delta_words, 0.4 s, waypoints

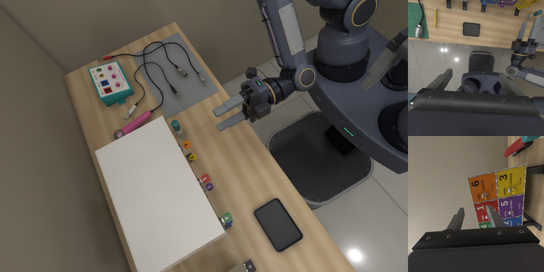R -18 510 266, -88 0 -48, 6 99 -10, 55. L 228 294 148, 0 100 0, -48 0 88, 110. Camera 1563, -11 91 40, 99 11 0

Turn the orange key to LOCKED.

R right 3 up 3 away 2 tipaway 0 L right 0 tipaway 0
